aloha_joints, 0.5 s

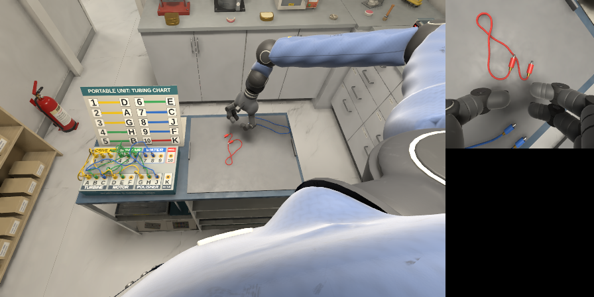R joints 66 63 -90 105 -62 -6 106, 655 -369 107, 3 25 -97, 93 36 12, 24, tips 0 -24 158, 15 22 160, -15 22 160. Torso joints 924. Base. Head -25 58. Camera 118 -38 905, 47 -22 -85, -43 -90 0
[1.150, 1.099, -1.562, 1.839, -1.075, -0.111, 1.846, 0.16, 0.000, -0.024, 0.158, 0.015, 0.022, 0.160, -0.015, 0.022, 0.160, 0.924, 0.000, 0.000, 0.000, -0.441, 1.017]

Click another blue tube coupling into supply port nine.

[1.154, 1.092, -1.550, 1.658, -1.194, -0.177, 2.372, 0.16, 0.000, -0.025, 0.158, 0.015, 0.023, 0.160, -0.015, 0.022, 0.160, 0.924, 0.000, 0.000, 0.000, -0.439, 1.017]
